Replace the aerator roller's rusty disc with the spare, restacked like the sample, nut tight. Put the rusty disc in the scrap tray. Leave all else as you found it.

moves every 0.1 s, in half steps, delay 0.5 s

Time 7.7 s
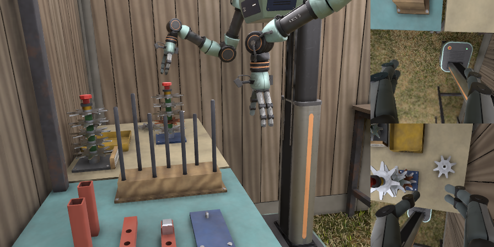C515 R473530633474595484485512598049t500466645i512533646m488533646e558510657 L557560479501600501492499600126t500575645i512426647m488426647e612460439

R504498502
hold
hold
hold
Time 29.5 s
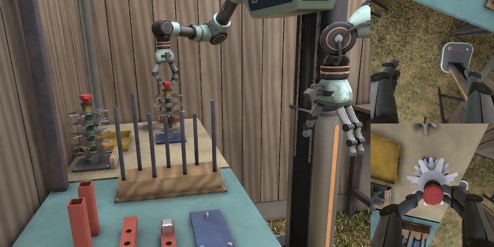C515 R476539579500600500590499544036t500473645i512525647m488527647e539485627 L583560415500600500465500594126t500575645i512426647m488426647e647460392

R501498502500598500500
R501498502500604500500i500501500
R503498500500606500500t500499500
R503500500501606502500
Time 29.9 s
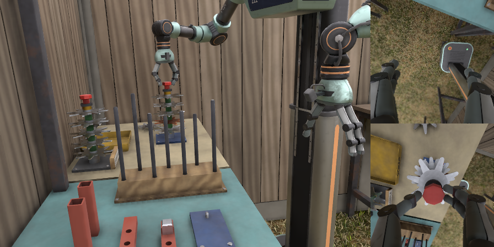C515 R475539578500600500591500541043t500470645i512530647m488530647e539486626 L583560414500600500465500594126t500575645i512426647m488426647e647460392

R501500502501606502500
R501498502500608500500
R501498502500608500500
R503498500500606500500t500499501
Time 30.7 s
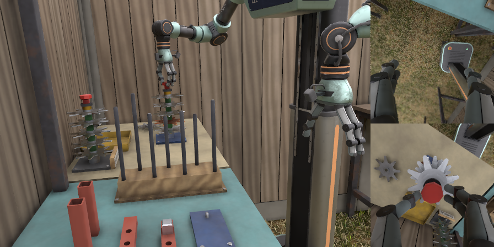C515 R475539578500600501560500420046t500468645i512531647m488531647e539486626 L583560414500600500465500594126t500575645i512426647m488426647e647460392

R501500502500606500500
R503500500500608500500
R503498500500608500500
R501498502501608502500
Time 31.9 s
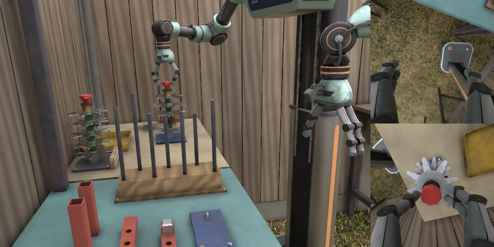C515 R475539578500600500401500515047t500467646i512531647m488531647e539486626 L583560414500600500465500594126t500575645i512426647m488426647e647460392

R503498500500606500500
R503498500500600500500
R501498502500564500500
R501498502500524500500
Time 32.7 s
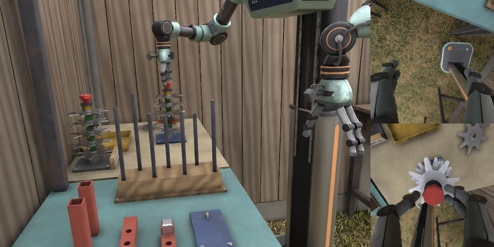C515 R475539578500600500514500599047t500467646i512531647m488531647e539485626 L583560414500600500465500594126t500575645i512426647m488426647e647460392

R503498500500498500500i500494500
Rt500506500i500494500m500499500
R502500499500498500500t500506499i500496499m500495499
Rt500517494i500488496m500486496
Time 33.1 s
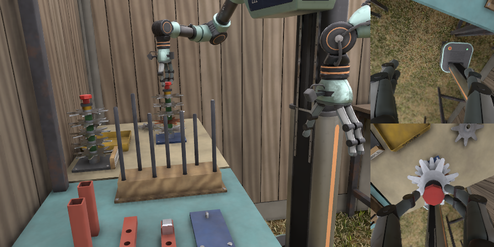C515 R475539578500600499532501595047t500467646i512531647m488531647e539485627 L583560414500600500465500594126t500575645i512426647m488426647e647460392

R503498500500498500500t500520492i500485495m500482495
R503498500500490500500t500517493m500484495
R503498500500458500500t500517494m500483495
R503498500500422500500
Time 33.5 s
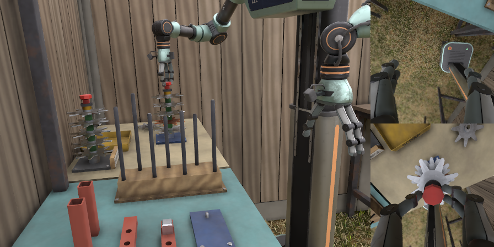C515 R475539579500600500532500595038t500472646i512527647m488529647e539485627 L583560415500600500465500594126t500575645i512426647m488426647e647460392

R503498500500400500500t500518494
R501498502500394500500
R501498502498392501500
R500498503498392501500t500520493i500485496m500483495
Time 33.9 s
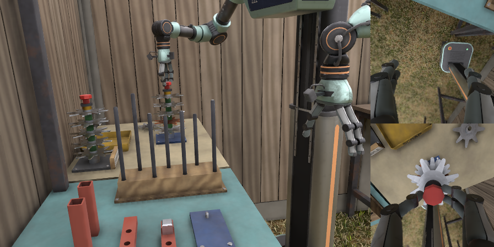C515 R475539578500600500528500596035t500475645i512526646m488528647e539485626 L583560414500600500465500594126t500575645i512426647m488426647e647460392

R500498503500392500500t500522492i500483495m500481495
R498498501500392500500t500525490i500482494m500479494
R497498502500394500500t500526489i500481494
R497498502500392500500t500526490
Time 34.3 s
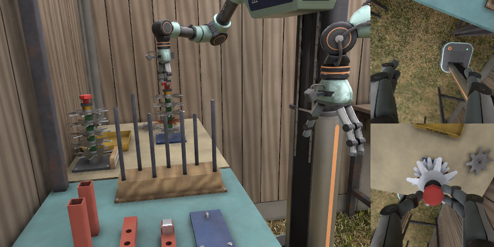C515 R476539578500600500464500593035t500474645i512525646m488527647e539486626 L583560414500600500465500594126t500575645i512426647m488426647e647460392

R497498502500390500500i500482495m500480494
R496498501498392501500
R496498501498394501500
R496498501500392500500t500525491i500484495m500482495
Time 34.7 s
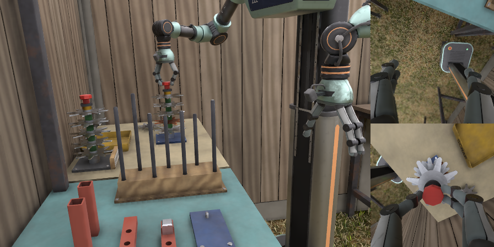C515 R476539578501600500405501532034t500474645i512524646m488526647e539486626 L583560414500600500465500594126t500575645i512426647m488426647e647460392

R494498499500392500500
R494498499500394500500
R494498499498394501500
R494498499498390501500t500523491i500485495m500484495
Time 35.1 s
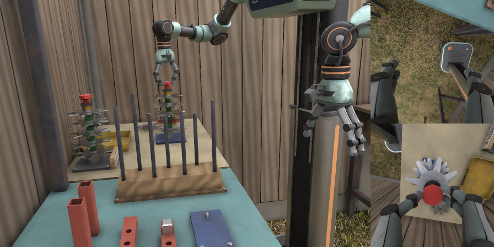C515 R476539578501600500411500455034t500473645i512524646m488526647e539486626 L583560414500600500465500594126t500575645i512426647m488426647e647460392

R493498498498392501500i500486495
R493498498500390500500
R495498496500392500500t500523492
R494498495498392501500
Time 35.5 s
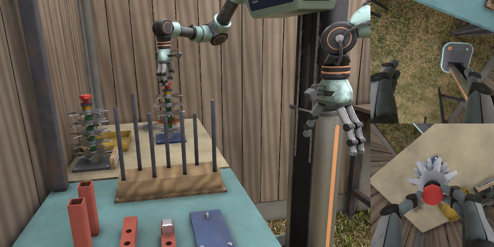C515 R476539579501600501468501405034t500473646i512524646m488526647e539486626 L583560415500600500465500594126t500575645i512426647m488426647e647460392

R495498494498392501500t500524491i500484495m500482495
R496498495498392501500
R498498494498392501500
R498498494500392500500
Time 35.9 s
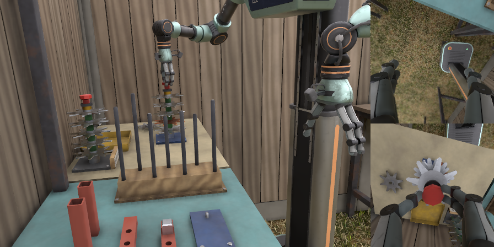C515 R476539579501600501545500411034t500474645i512524646m488526647e539486626 L583560415500600500465500594126t500575645i512426647m488426647e647460392

R498498494500392500500
R500498493498398501500
R501498494498436501500
R501498494498476501500
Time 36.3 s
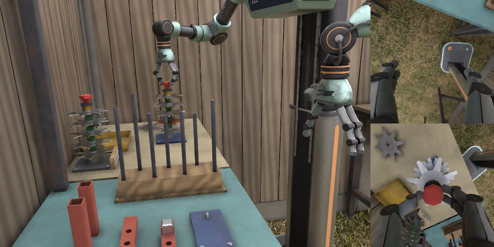C515 R476539579500600500595500469034t500474645i512525646m488526647e539485627 L583560415500600500465500594126t500575645i512426647m488426647e647460392

hold
R502498496500500500500
hold
hold
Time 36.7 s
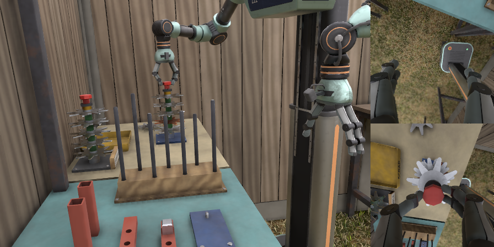C515 R475538579500600500591500541034t500474645i512525646m488527647e539485626 L583560415500600500465500594126t500575645i512426647m488426647e647460392

Rt500517494i500487496m500485496
R502498496498502501500t500506499i500495499m500495499
Rt500499500i500501500m500501500
Rt500498500i500502500m500502500
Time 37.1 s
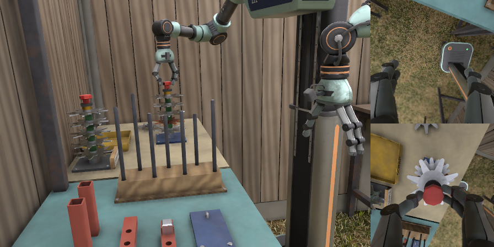C515 R475538579500600501589500545034t500475645i512525646m488527647e539485626 L583560415500600500465500594126t500575645i512426647m488426647e647460392

R502498496500504500500t500497500i500503500m500503500
R502498496500510500500t500496500i500504500m500504500
R502498499500544500500t500495500i500504500
R503498500500580500500i500503500m500501500
R501498502500602500500t500498500
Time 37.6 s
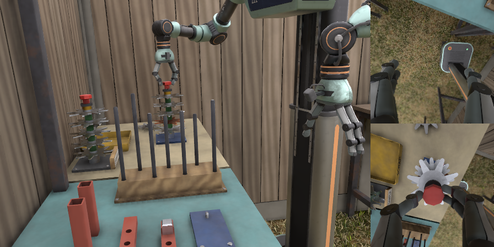C515 R475538579500600500589500545036t500474646i512526647m488528647e539485627 L583560415500600500465500594126t500575645i512426647m488426647e647460392

R501498502500606500500
R503500500500608500500i500499500
R503500500501606502500i500499500
R503498500501606502500
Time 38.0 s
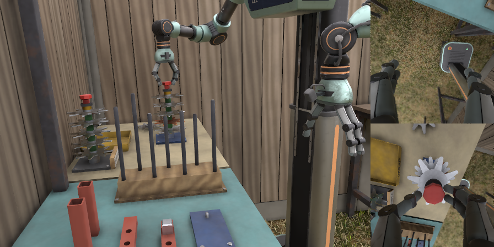C515 R475538578500600500594500533045t500470645i512531647m488532647e539486626 L583560414500600500465500594126t500575645i512426647m488426647e647460392

R503498500500608500500
R503498500498608501500
R501498502498608501500
R501498502500606500500
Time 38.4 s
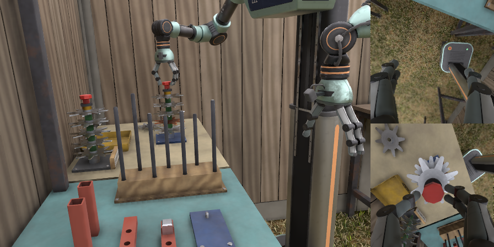C515 R475538578500600500591500458047t500468645i512532647m488532647e538486626 L583560414500600500465500594126t500575645i512426647m488426647e647460392

R501500502500608500500
R503500500500610500500
R503498500500606500500
R503498500500606500500
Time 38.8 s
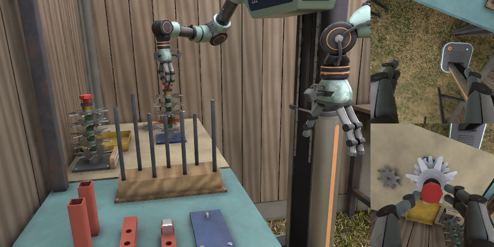C515 R475538578500600500534500406047t500468645i512531647m488532647e539486626 L583560414500600500465500594126t500575645i512426647m488426647e647460392

R501498502500608500500
R501498502500608500500
R503498500501606502500
R503498500501608502500
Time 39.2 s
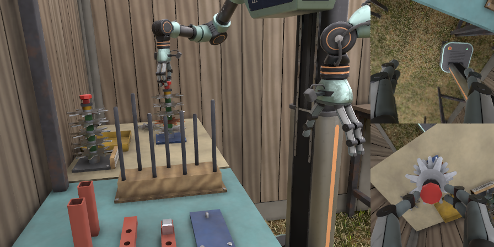C515 R475538578500600500458500409047t500467645i512531647m488532647e539485626 L583560414500600500465500594126t500575645i512426647m488426647e647460392

R503498500500608500500
R503498500500606500500
R501500502500608500500
R501500502500608500500
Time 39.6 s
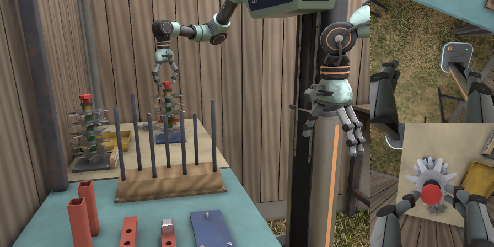C515 R476538578501600500406500465047t500467646i512531647m488532647e538485626 L583560414500600500465500594126t500575645i512426647m488426647e647460392

R503498500500606500500
R503498500501606502500
R503498500501608502500
R503498500500608500500
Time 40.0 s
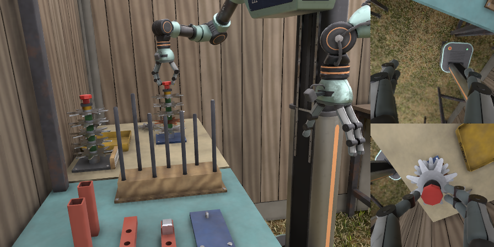C515 R476538578500600500405500532047t500467646i512531647m488532647e539485627 L583560414500600500465500594126t500575645i512426647m488426647e647460392

R503498500500602500500
R500498500500566500500
hold
hold
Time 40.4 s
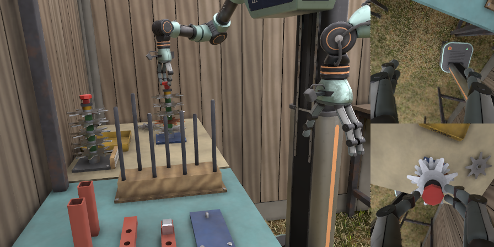C515 R476538578500600500456500590047t500467646i512531647m488532647e539485627 L583560414500600500465500594126t500575645i512426647m488426647e647460392

hold
Rt500505500i500495500m500494500
hold
Rt500505500i500495500m500494500
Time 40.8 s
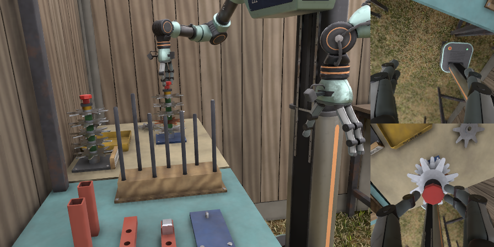C515 R476538578500600500530500595047t500467646i512531647m488532647e539485627 L583560414500600500465500594126t500575645i512426647m488426647e647460392

R503500500500498500500t500505500i500499500m500499499
Rt500505500
Rt500511497i500491498m500490497
R503498500500498500500t500521492i500482494m500481494
R501498502500490500500t500528487i500475491m500474491
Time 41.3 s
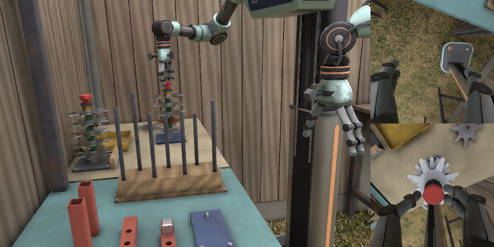C515 R476538578500600500531500595041t500470646i512529647m488529647e539485626 L583560414500600500465500594126t500575645i512426647m488426647e647460392

R503498500498458501500t500526488i500477492m500476492
R503498500498422501500i500477493
R501498502500400500500t500525489m500476493
R501496502500392500500t500526489i500478493
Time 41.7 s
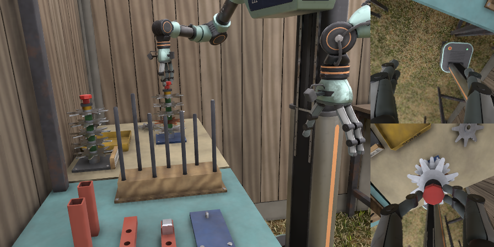C515 R476538578500600500530500595038t500473646i512528647m488529647e539486626 L583560414500600500465500594126t500575645i512426647m488426647e647460392

R501496502500390500500
R500498500498390501500
R500498500498392501500
R498498501498392501500t500526489i500480493m500478493
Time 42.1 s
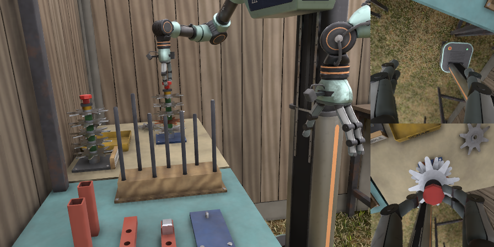C515 R476539578500600500502500600034t500475645i512526646m488526646e539485627 L583560414500600500465500594126t500575645i512426647m488426647e647460392

R498498501500392500500
R497498500500394500500i500480494m500479494
R497498500500394500500
R497498500499392498500
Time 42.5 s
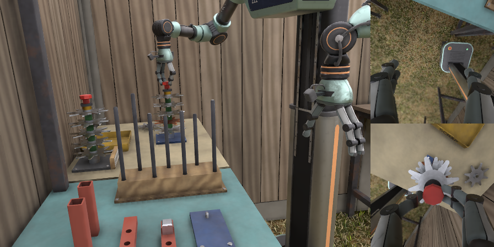C515 R476538578500600500431500572034t500475645i512525646m488526646e539485627 L583560414500600500465500594126t500575645i512426647m488426647e647460392

R497498500499390498500
R499498498500392500500
R499498498500390500500
R498498497500394500500
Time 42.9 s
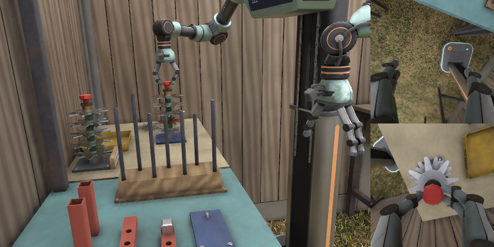C515 R476538579500600500400500502034t500474645i512525646m488526646e539485627 L583560414500600500465500594126t500575645i512426647m488426647e647460392

R498498497499394498500
R498498497499392498500
R498498497500390500500
R499498496500392500500t500526490i500482494m500481494
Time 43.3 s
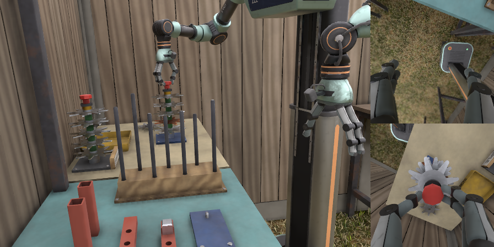C515 R476538579500600500428500430034t500474645i512525646m488525646e539485627 L583560415500600500465500594126t500575645i512426647m488426647e647460392

R499498496500392500500
R499498496500392500500
R499498496500394500500
R499498496500394500500
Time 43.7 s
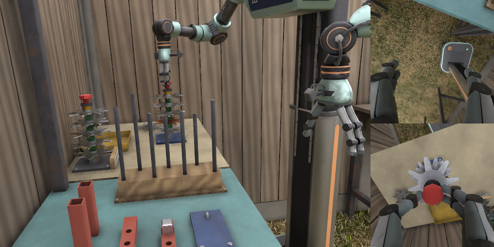C515 R476538579501600500498500400034t500474645i512525646m488525646e539485627 L583560415500600500465500594126t500575645i512426647m488426647e647460392

R499498496498390501500
R499498496498390501500
R502498496500392500500
R502498496500400500500
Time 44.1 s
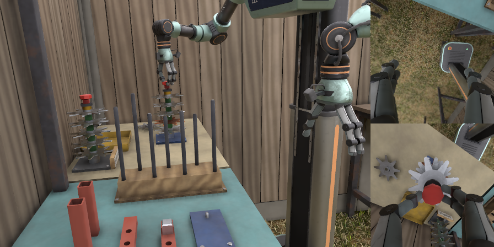C515 R476538579500600501570500428034t500474645i512525646m488525646e539485627 L583560415500600500465500594126t500575645i512426647m488426647e647460392

R502498496500436500500
R502498496500476500500
hold
R502498496498500501500
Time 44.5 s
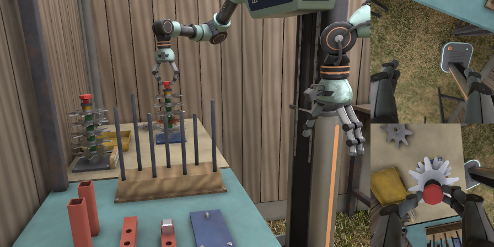C515 R476538579500600500600500498034t500474645i512525646m488525646e539484627 L583560415500600500465500594126t500575645i512426647m488426647e647460392

hold
hold
Rt500520493i500485496m500485496
R502498496500502500500t500507498i500495499m500495499
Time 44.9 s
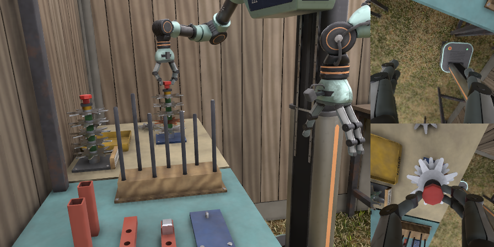C515 R476538579500600501590500544034t500474645i512525646m488525646e539485627 L583560415500600500465500594126t500575645i512426647m488426647e647460392

Rt500499500i500501500m500501500
R503498498498504501500t500498500i500502500m500502500
R503498498t500497500i500503500m500503500
R502498499500510500500t500496500i500503500m500503500
